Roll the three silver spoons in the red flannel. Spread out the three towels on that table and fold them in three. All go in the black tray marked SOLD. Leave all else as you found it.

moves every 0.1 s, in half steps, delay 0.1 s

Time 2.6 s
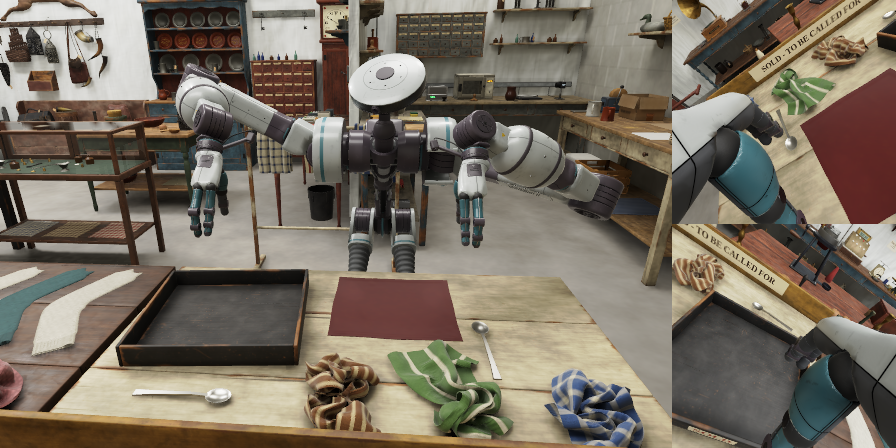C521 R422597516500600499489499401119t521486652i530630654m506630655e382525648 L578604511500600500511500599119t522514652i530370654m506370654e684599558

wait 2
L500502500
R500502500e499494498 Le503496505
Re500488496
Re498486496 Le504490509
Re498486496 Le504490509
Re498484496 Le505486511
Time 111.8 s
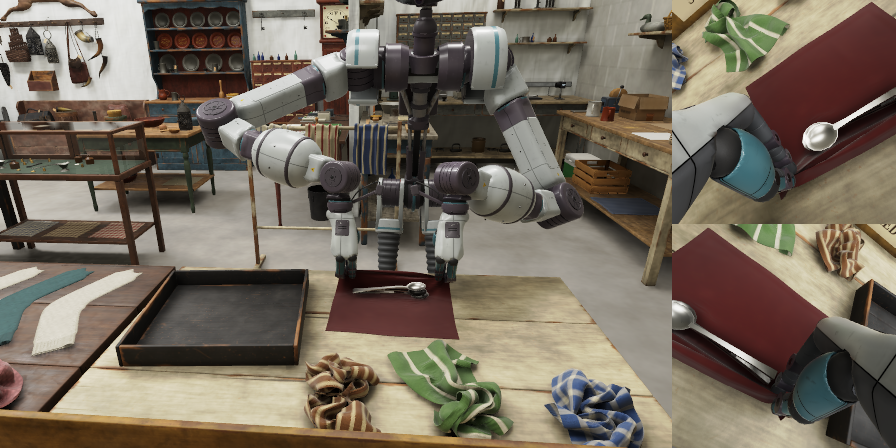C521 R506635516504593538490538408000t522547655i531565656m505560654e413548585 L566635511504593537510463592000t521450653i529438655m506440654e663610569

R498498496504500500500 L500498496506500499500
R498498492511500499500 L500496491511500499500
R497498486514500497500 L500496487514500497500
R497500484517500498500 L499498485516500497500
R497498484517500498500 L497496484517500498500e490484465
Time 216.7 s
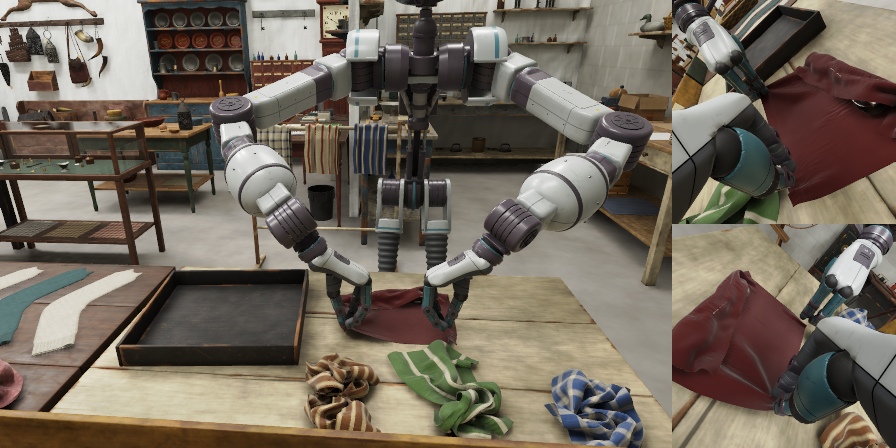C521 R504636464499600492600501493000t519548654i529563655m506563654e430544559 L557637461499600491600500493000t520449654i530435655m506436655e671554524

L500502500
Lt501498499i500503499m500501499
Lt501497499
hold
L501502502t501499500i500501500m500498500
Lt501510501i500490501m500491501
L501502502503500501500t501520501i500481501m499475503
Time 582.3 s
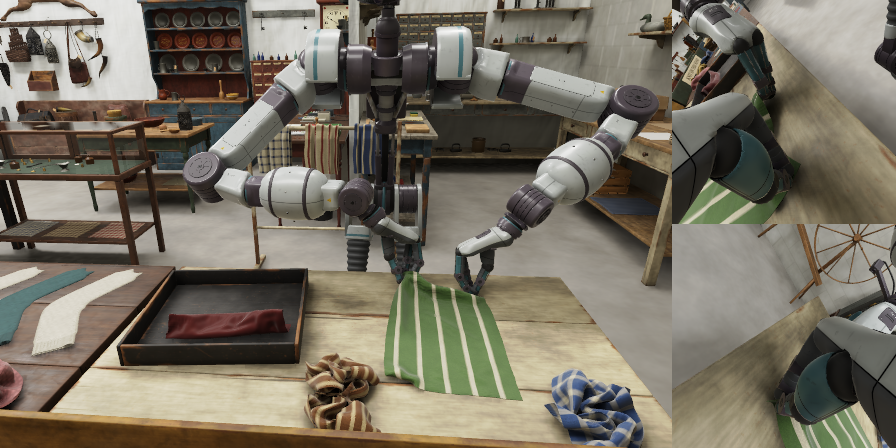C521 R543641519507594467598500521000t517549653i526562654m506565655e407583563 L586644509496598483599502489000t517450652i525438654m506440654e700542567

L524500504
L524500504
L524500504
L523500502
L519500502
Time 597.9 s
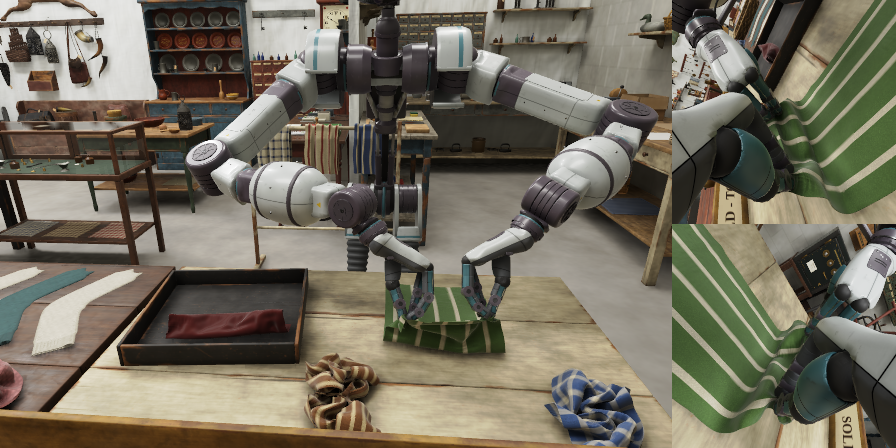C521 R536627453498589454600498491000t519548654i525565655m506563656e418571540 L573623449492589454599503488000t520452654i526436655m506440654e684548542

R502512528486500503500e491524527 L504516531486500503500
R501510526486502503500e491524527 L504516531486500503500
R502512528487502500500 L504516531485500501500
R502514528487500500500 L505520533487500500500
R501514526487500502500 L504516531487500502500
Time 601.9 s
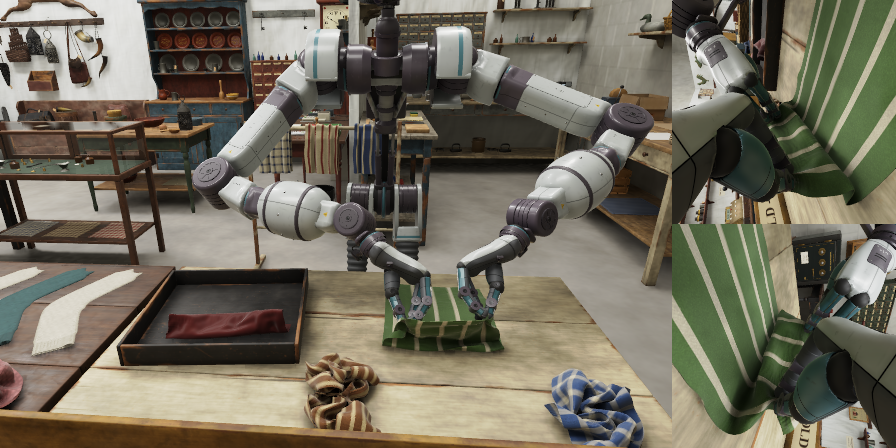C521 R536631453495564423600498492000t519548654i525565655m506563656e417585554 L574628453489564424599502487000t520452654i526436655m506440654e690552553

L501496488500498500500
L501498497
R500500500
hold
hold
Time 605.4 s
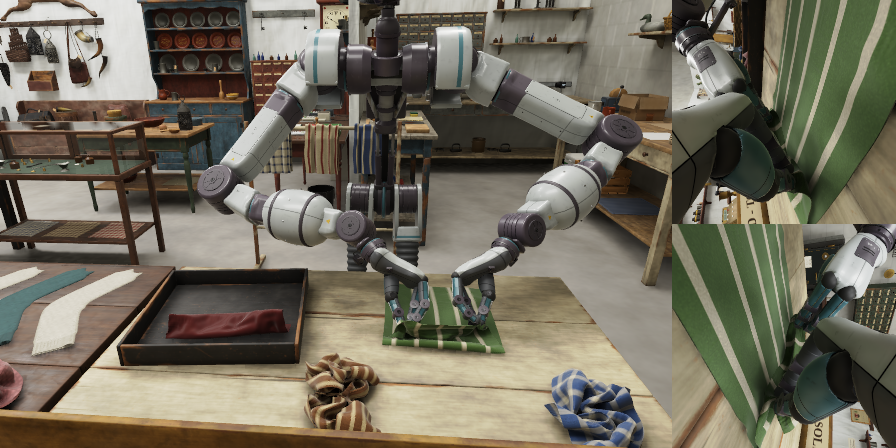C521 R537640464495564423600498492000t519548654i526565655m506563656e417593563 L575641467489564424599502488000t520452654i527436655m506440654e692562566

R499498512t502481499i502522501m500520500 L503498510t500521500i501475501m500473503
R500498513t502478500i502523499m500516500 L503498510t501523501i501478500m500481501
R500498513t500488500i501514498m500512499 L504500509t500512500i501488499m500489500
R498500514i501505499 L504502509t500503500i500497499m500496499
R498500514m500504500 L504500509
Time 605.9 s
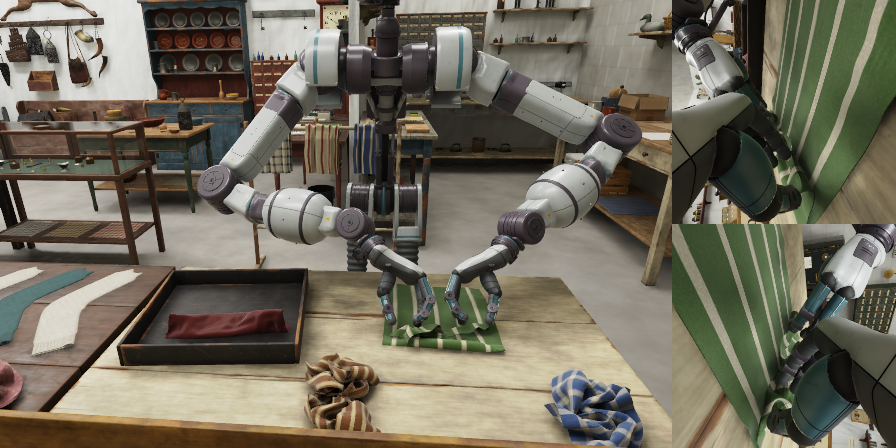C521 R537640467495564423600498492038t522528653i530587655m506584654e416594566 L576641470490564424599502488040t521473653i530412655m506413655e693562568

R496500515 L505498511
R495500518 L508498512
R495500518 L508500512
R495500518 L506500513
R496500520 L506500513
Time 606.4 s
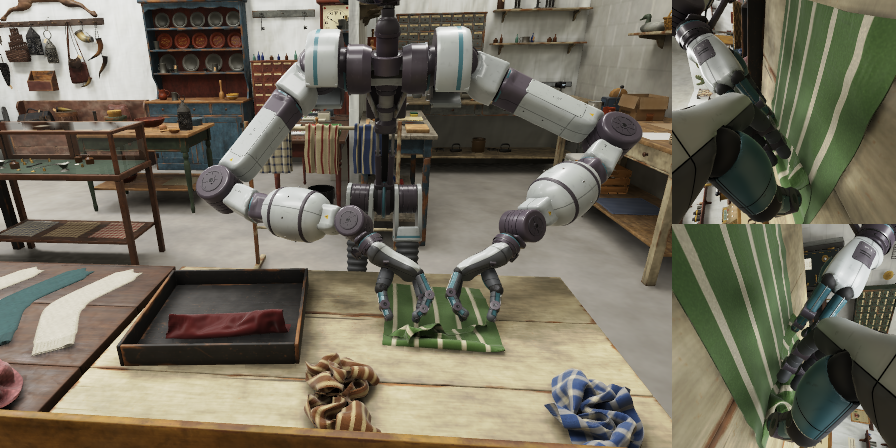C521 R536640472495564423600498492041t521527653i530589655m506588654e414594569 L578641473490564424599502488041t521473653i530411655m506411654e694561571

R497500521 L507500514
R498498523503500501500 L506498517502500499500
R500494527504500500500 L506494522504500500500
R500492531506500499500 L505494524506500499500
R500492536511500499500 L506494526509500500500
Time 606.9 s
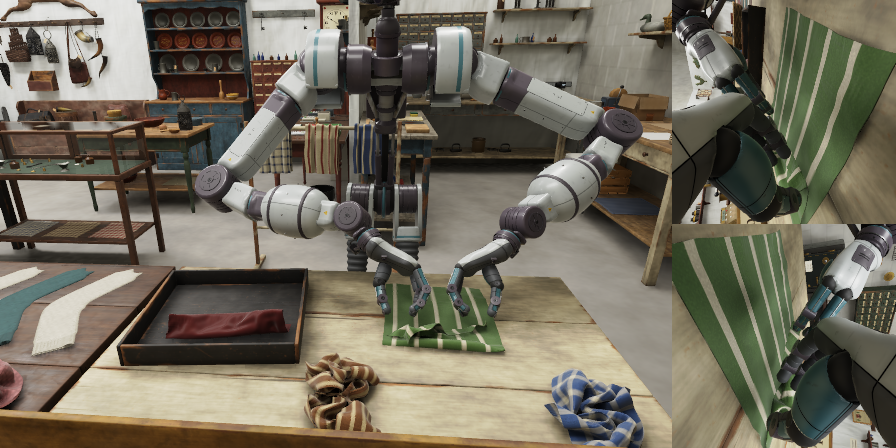C521 R535639478495565424600498492041t521527653i530589655m506588654e412594572 L580640477490565425599502488041t521473653i530411655m506411654e696558573

R500490538513500498500 L505490529511500499500
R502490537513500498500 L507488528513500498500
R502492537513500498500 L504490527513502498500
R501490533511500499500 L505488524513500498500
R500492527511500499500 L503490521511500499500
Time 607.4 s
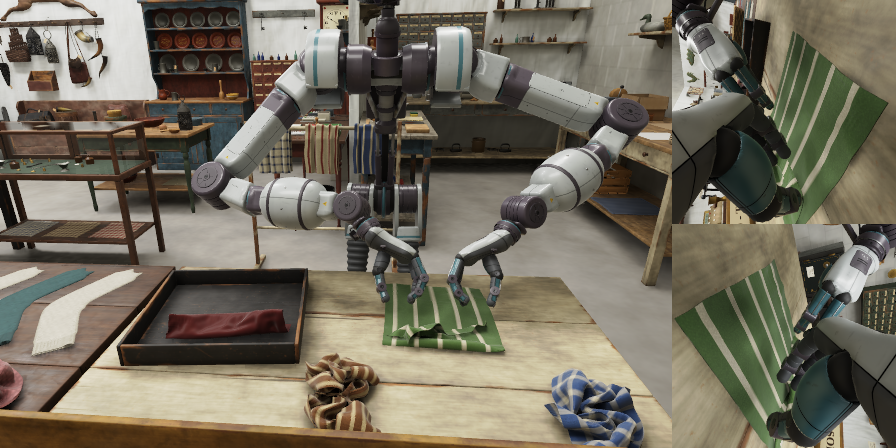C521 R536637489496573431600498492041t521527653i530589655m506588654e409592573 L582638485490572432599502488041t521473653i530411655m506411654e699551573

R500492522509500500500 L503494516509500500500
L502498508
hold
hold
R500500500
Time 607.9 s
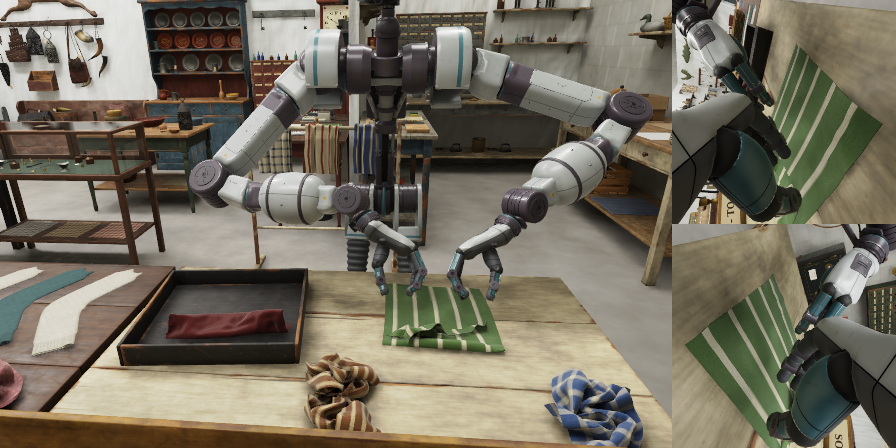C521 R536636493496577436600498491041t521527653i530589655m506588654e408591573 L582637489491576436599502488041t521473653i530411655m506411654e700547573

R499498498 L499498498
R498492487504500500500 L497490490504500500500
R499482474508500498500e499474465 L496482478509500500500
R497476462511500499500 L494478465513500498500
R494476456515500499500 L492476461514500497500
R495472453517500498500 L492474460515500499500
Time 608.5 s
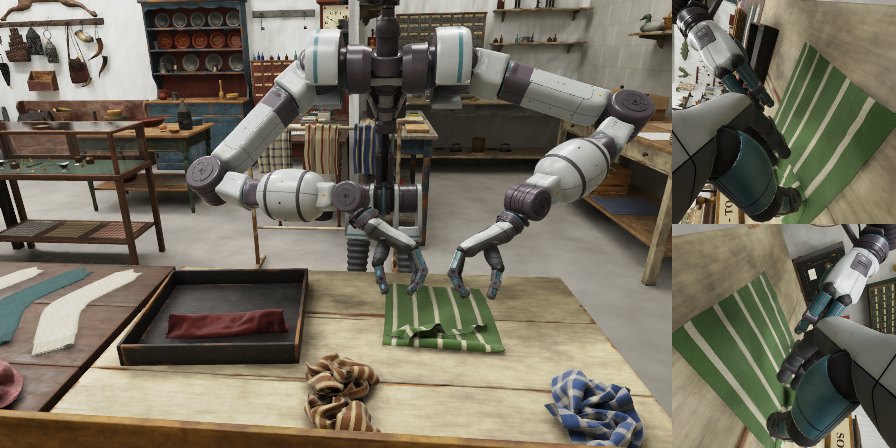C521 R535632489496580440600498491041t521527653i530589655m506588654e408587567 L581633485491580440599502488041t521473653i530411655m506411654e699546569

R495472453517500498500 L492474461515500499500
R495478453515500499500 L492478461515500499500
R495486453514500497500 L492486460516500497500
R495494453516500497500 L490494461517500498500
R495498453517500498500 L492498461517500498500
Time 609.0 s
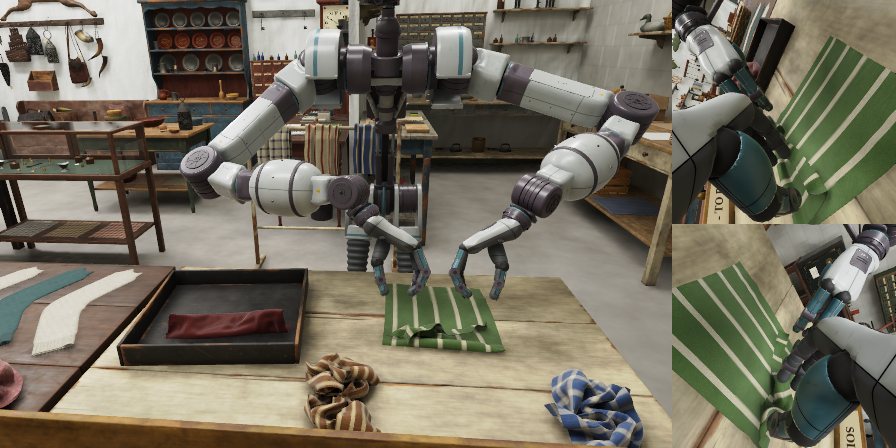C521 R534627477498588452600498491041t521527653i530589655m506588654e409577555 L579628474492588452599502488041t521473653i530411655m506411654e695546559

R495502453520500499500 L493502463517500498500
R494504452520500499500 L492504461519498498500
R496504451519500498500 L491504462519498498500
R494504452519500498500 L491504464519500498500
R496504455519502498500 L491504467519500498500e468506458
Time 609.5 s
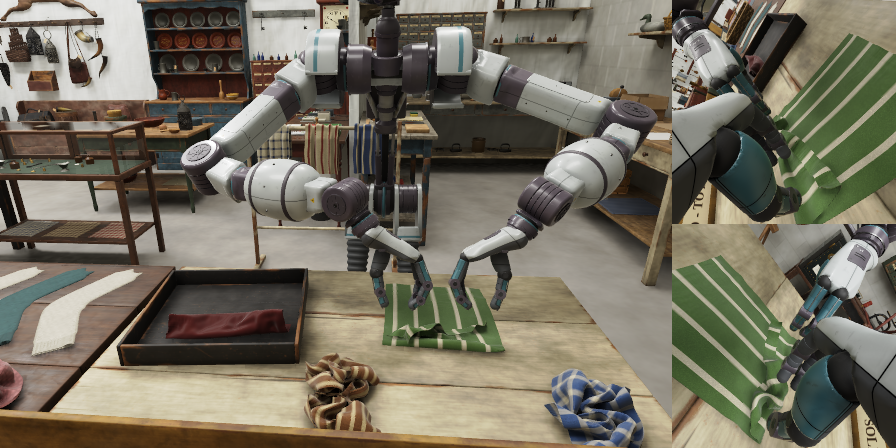C521 R532627465499595468600498491041t521527653i530589655m506588654e414571545 L577629465494595468599503489041t521473653i530411655m506411654e687550548

R496504460517502498500 L491504469517500498500
R497504466513500498500 L494502474513500498500
R497506475511500499500 L496506482511500499500
L498502487
R500498496
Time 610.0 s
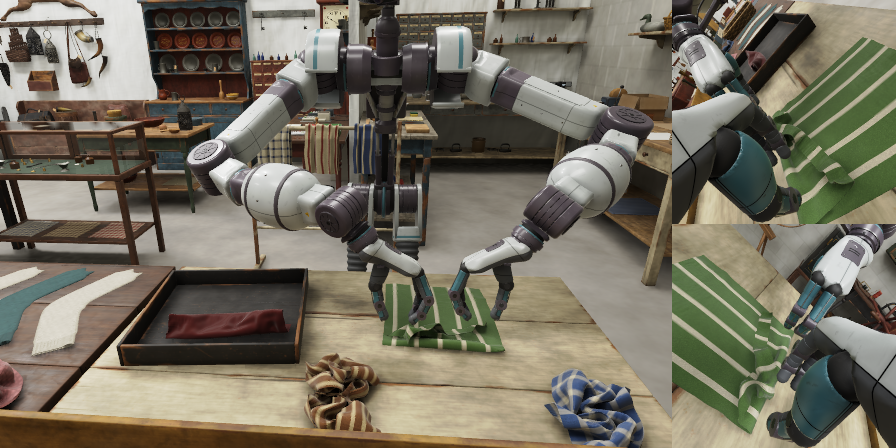C521 R531629456501598481599497490041t521527653i530589655m506588654e420570538 L575630458495598481599503488041t521473653i530411655m506411654e680553539

hold
hold
hold
hold
R499508489497500499500 L498508496493500499500
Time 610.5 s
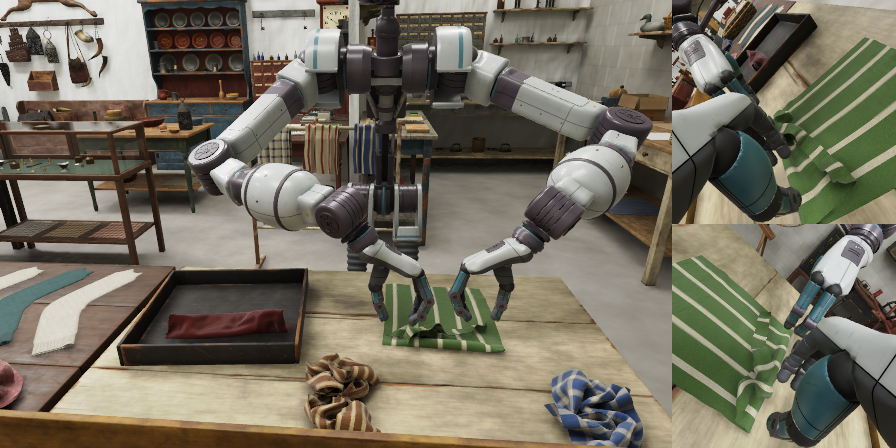C521 R531629455501598483599497490041t521527653i530589655m506588654e421570538 L575630457495598482599503489041t521473653i530411655m506411654e679553538

R501516479494500501500e506500495 L497514493485500501500
R500522473492500502500 L497518490479500502500
R499522471489500501500 L498520487477500502500
R499524476491500500500 L496522491481500502500
R499522485494500501500 L496522495486500503500
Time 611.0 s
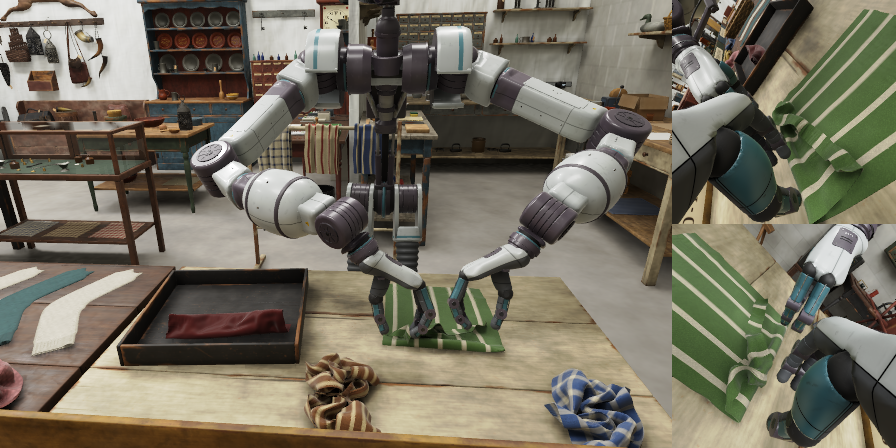C521 R531634448500597476599497490041t521527653i530589655m506588654e423571537 L574634454494594468599502488041t521473653i530411655m506411654e681554541

R499520494 L497520499
R500520504 L500520504
R501516511 L501520511
R503512514 L501520515
R502506519 L500516518
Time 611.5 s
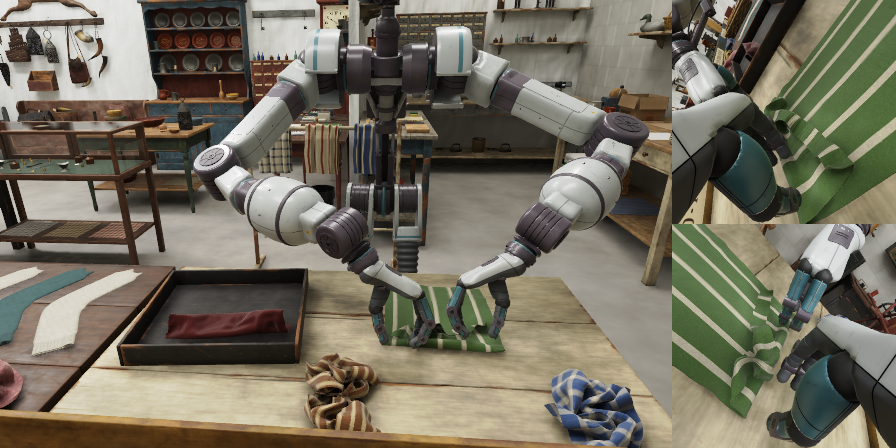C521 R531639448500597474599497490041t521527653i530589655m506588654e424573538 L574640455493593463599503488041t521473653i530411655m506411654e681557543

R502502521 L501512520
R500500527 L502508519
R500502531 L503506521
R500502531 L504502522e511490508
R501502533 L504502522
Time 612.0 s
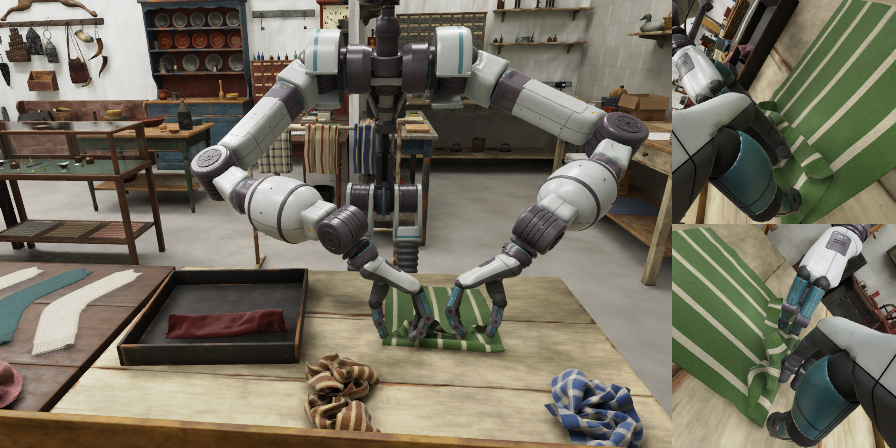C521 R531639454500597474599497490041t521527653i530589655m506588654e421574541 L574642460493593463599503488041t521473653i530411655m506411654e682558546

R501504533 L504500522
R499508534 L503502525500500500500
R499508534e483500515 L505500524
R499508534 L505500524
R499504534 L505500524
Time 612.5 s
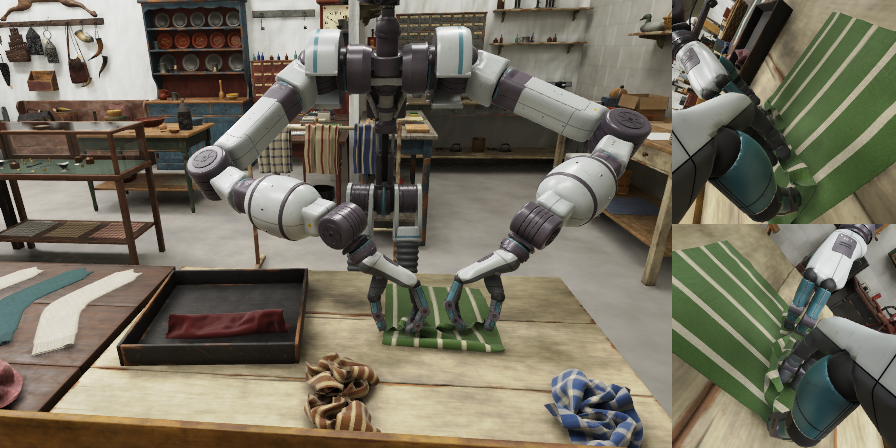C521 R531641464500597474599497490041t521527653i530589655m506588654e417575545 L576642467493593463599502488041t521473653i530411655m506411654e686555549

R497504535 L506500526
R495500531 L508500525
R495500531 L506500526
R495500531 L506502526
R495500531 L508500525
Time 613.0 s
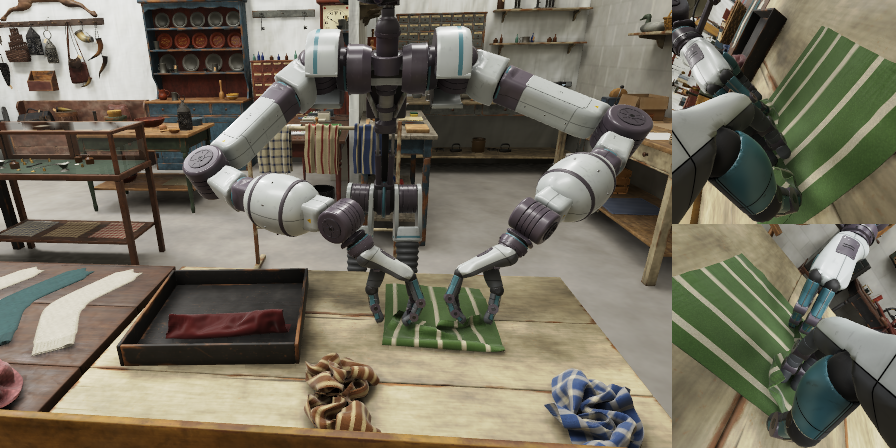C521 R531641473500597474599497490041t521527653i530589655m506588654e413576550 L577642474493593463599503488041t521473653i530411655m506411654e689554553

R495500531 L508500525
R495500531 L509500527
R497500530 L507500528
R497500530 L508500525
R498502532 L505500524
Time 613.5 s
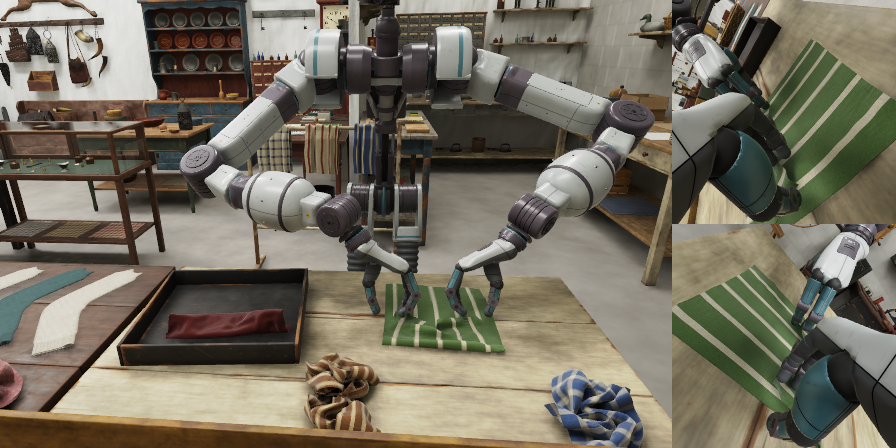C521 R529641482500597474599497490041t521527653i530589655m506588654e409577554 L579642481493593463599503488041t521473653i530411655m506411654e692551558

R497500530 L505500524
R500500531 L507498523
R502500532 L506494526
R503496534 L506490526
R502488537 L508486525
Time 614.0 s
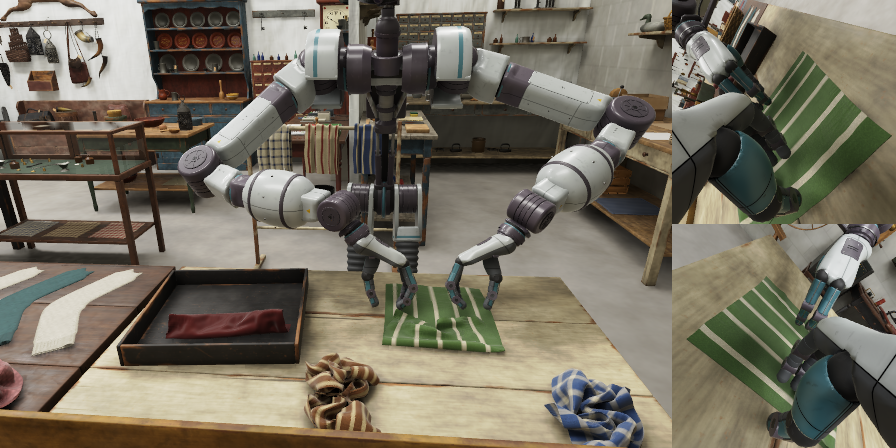C521 R529641490500597474599498490041t521527653i530589655m506588654e406578559 L581641488493593463599503488041t521473653i530411655m506411654e695549562

R503484534 L506486522
R503486530 L502490517
R502492517 L500494509
hold
hold
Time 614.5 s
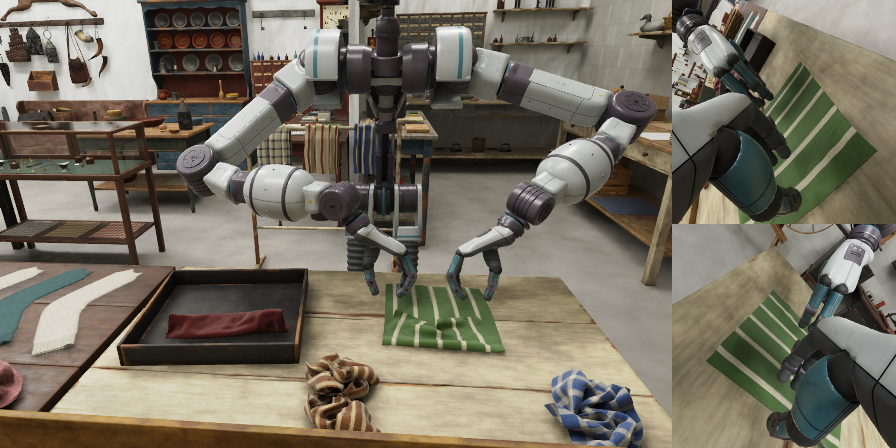C521 R530638498500597474599497490041t521527653i530589655m506588654e404578562 L582639492493593463599503488041t521473653i530411655m506411654e698546565

hold
R501498488499500503500e505494487 L505500487501498497500e497496488
R501498475496502506500e511494477 L507498472503498492500
R502498463496502511500e519496471 L507498459505498491500
R501498457497502512500 L509500454506496490500
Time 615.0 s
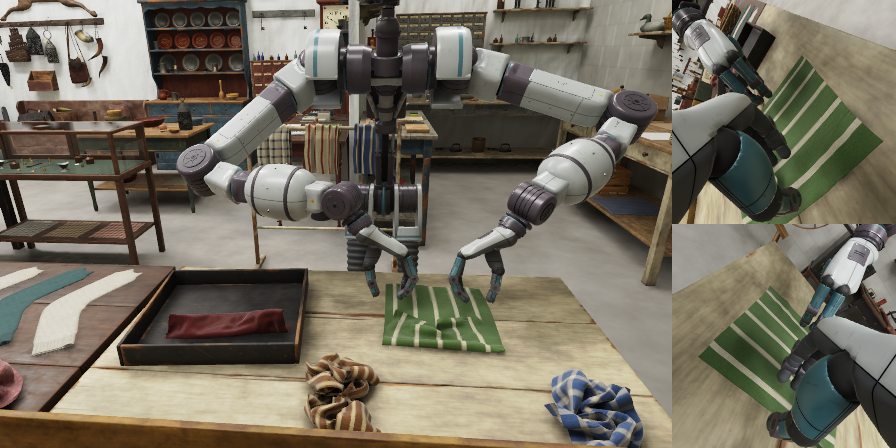C521 R530638495498596473599499489041t521527653i530589655m506588654e405577560 L583638489496593464599500489041t521473653i530411655m506411654e697546563

R503496456496504511500 L510498453506496488500
R503498461496504511500 L508498456504496489500
R503498470497502508500 L505498464503496492500
R499498476498502505500 L505498473502498495500
R499504485 L502504486
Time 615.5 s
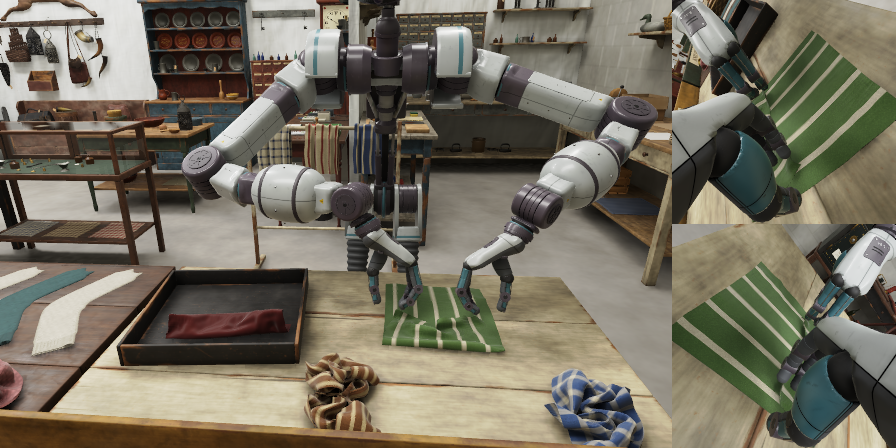C521 R530637484488595471599509487041t521527653i530589655m506588654e411577552 L585638478505595468599492492041t521473653i530411655m506411654e692548555

R500510491 L499510494499500498500
R500516496 L500516496
R498520496 L500520496
R499518498 L501520497
R501514497 L499514498
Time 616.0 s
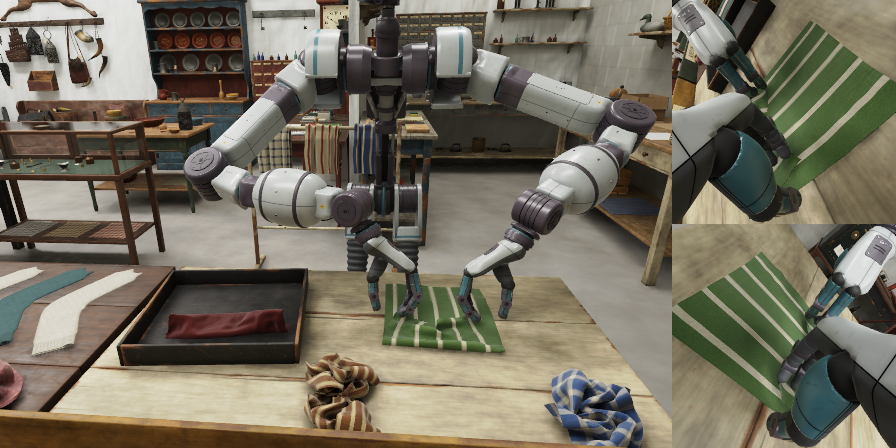C521 R530641482486595471598510486041t521527653i530589655m506588654e412578551 L586642475507595468599490492041t521473653i530411655m506411654e691550554

hold
R498504501 L500502500
R496502502 L503502501
R495502503 L504502500
R490502503 L509502500i501500500
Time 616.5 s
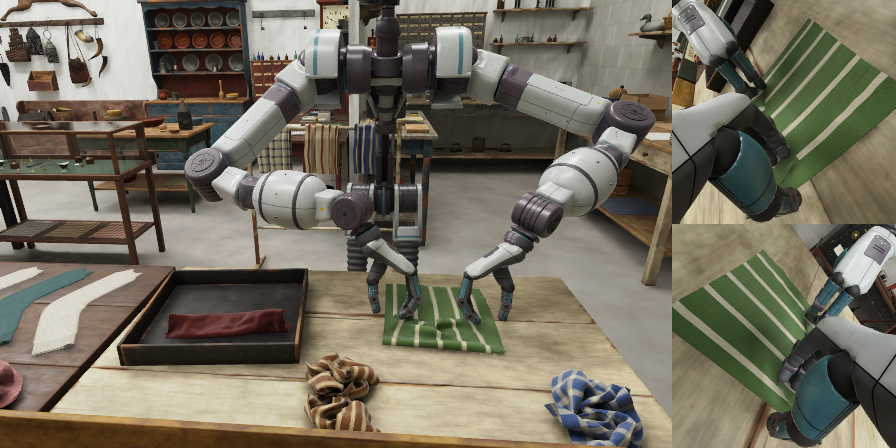C521 R530642481487595471599510486041t521527653i530589655m506588654e413579552 L586643475507594468599490492041t521473653i529412655m506411654e690551554

R487502504 L513502500
R483502506 L518502500i501501500
R483502506i500499499 L520502499
R480502505 L521502501
R480502505 L519502502
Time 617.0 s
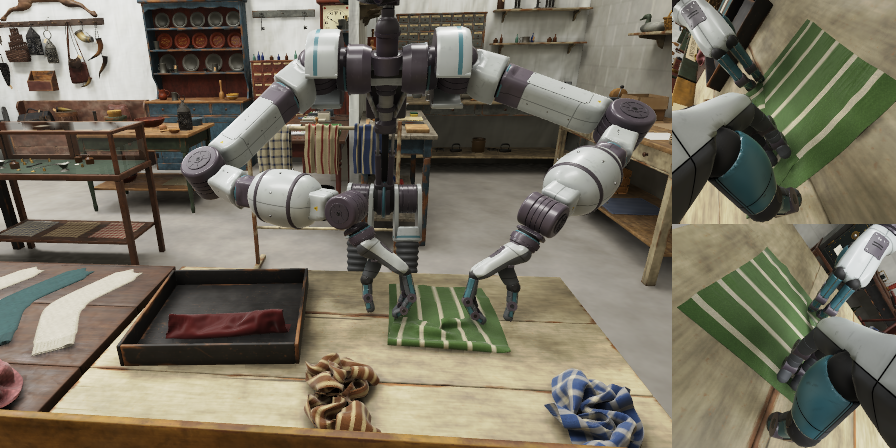C521 R526642483487595471599510486041t521527653i530589654m506588654e410578554 L589643475506594468599491492041t521473653i530411655m506411654e692550555

R482500504 L517502503i500502500
R486500503i499499500 L516502501
R489500501 L513502500
R494500501i500500501
L504502500
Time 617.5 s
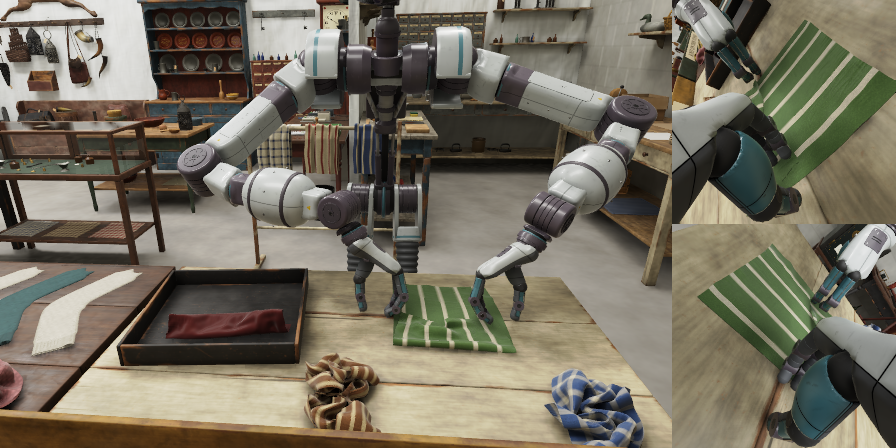C521 R522642484486595471599510486040t521527653i529587654m506588654e406576557 L593643475507594468599491492040t521473653i530412655m506411654e693548557

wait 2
R500502500 L500502500i500500499
hold
Ri501501500
R500500500 L500500500
R501492502 L501492502
R502484504i500501500 L502482504i500500501
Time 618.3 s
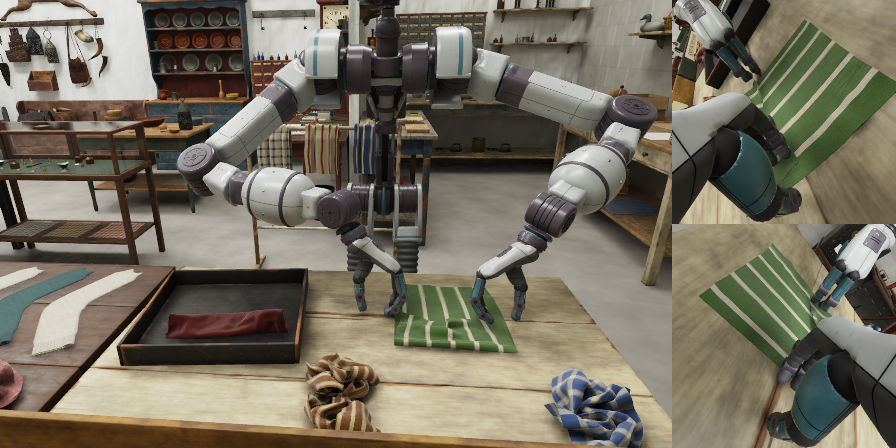C521 R522642484486595471599510486041t521527653i530588655m506588654e406576557 L593643476507595468599490492040t521473653i530412654m506411654e694548558

R502476504 L501474506
R501474506 L502474508
R501478506 L500476509
R501484506 L500482509
R503490507500502500500 L500490509500498500500
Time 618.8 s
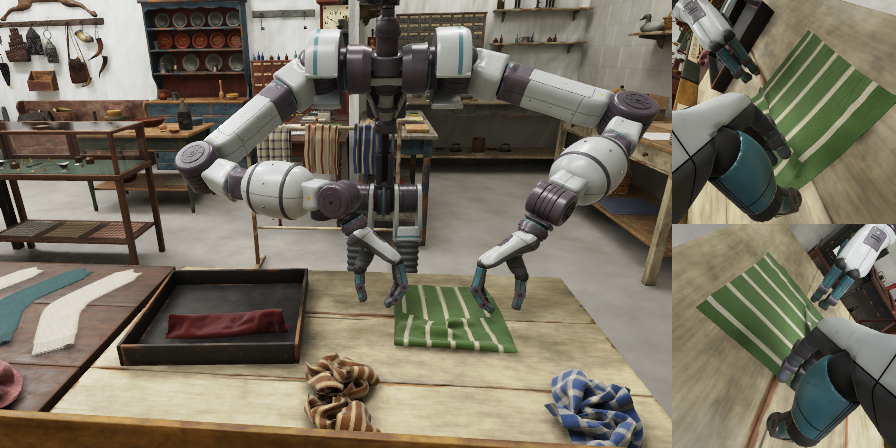C521 R522636485486595471599510486041t521527653i530589655m506588654e405574556 L594637478507594468599490492041t521473653i530412655m506411654e695545559

R504496509500504500500 L501496511501494502500
R506498513501508497500 L500498513504490503500
R507498514503512496500e499506507 L501498515504488503500
R508498516503516496500 L500498518502484504500
R510498515502520495500 L499500521503480505500
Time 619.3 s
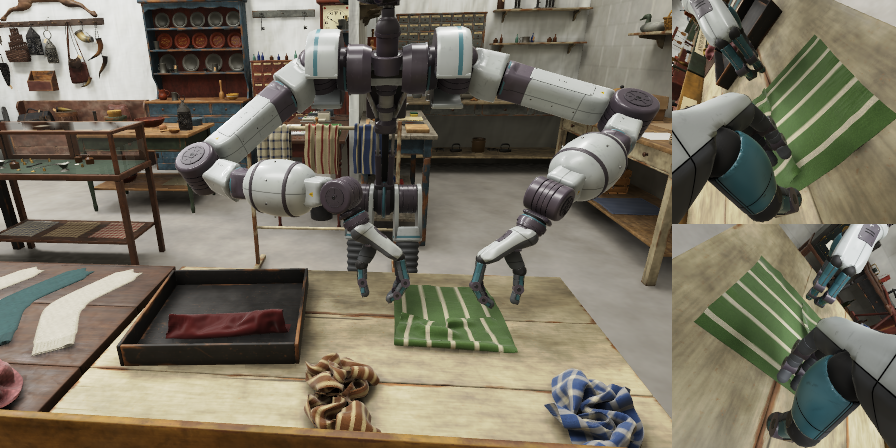C521 R523635488486595472598508480041t521527653i530589655m506588654e405575558 L594636481508595470600492499041t521473653i530412655m506411654e697544562

R511500519501524493500 L497500521503476507500
R512498521501526493500 L497498521503474507500
R513498523504530494500 L498500523505472506500
R515498522504532494500 L498500523505470506500e508492516
R516500523503532492500 L498500523505468506500e508492516
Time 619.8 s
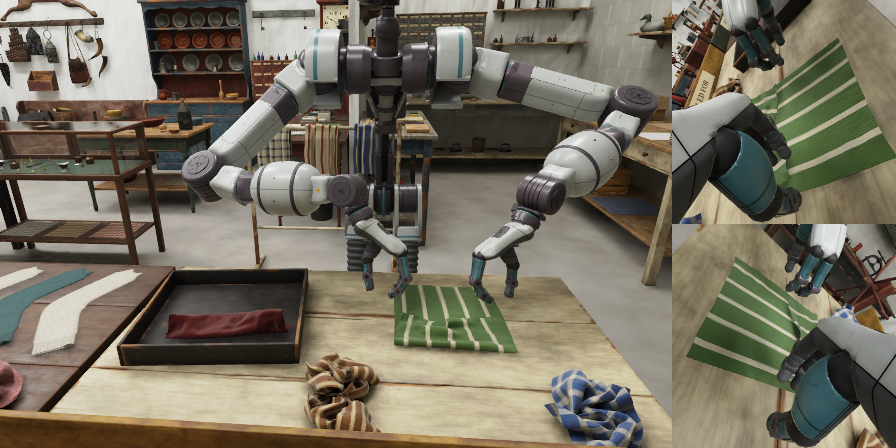C521 R526635494486597478591503458041t521527653i530589655m506588654e407582563 L593635487509597475598497521041t521473653i530412655m506411654e699542567

R516500523503534492500 L495498522504466509500
R514500524505534491500 L496498524504464509500
R516498523505536491500 L498498523506464508500
R514500524503536492500 L496500524506464508500
R514500524503536492500 L496502524504464509500
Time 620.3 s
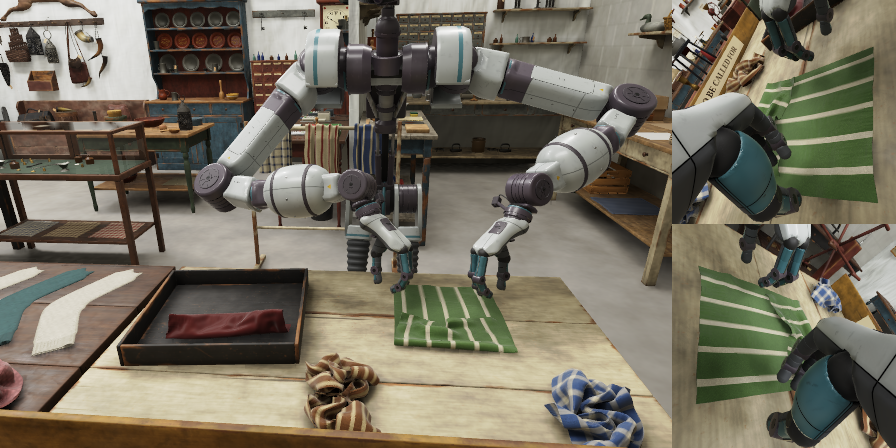C521 R531634501489599487570498429041t521527653i530589655m506588654e412593570 L593635494508598485584501554041t521473653i530412655m506411654e701542572

R516500523503536492500e530538521 L496500524504464509500
R515500522503534492500 L498498523506466508500
R515500522503532492500 L499498521506468508500
R512500521504532494500 L497500521503468507500
R512500521504530494500 L498502519503470507500
